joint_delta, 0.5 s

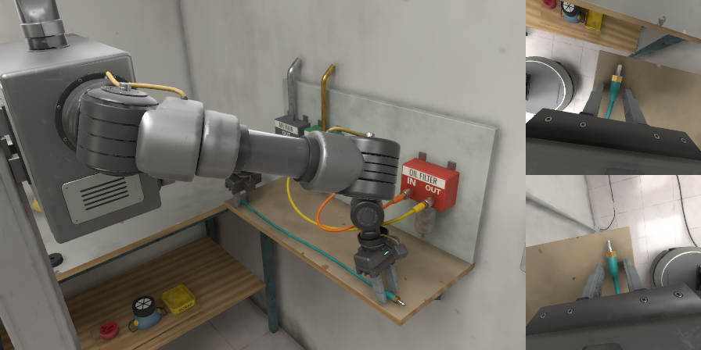R joints 71 24 -107 67 -69 -21 41, 564 -322 15, 7 -28 -96, -99 -9 -5, 35. L joints 22 8 -16 82 -16 -103 -59, 537 267 15, 4 28 -96, 100 3 5, 35. Torso joints 945. Camera -71 -828 720, 48 76 -44, 82 -56 -7

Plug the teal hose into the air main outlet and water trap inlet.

R499499500497502501498465 L501501498496500504501465
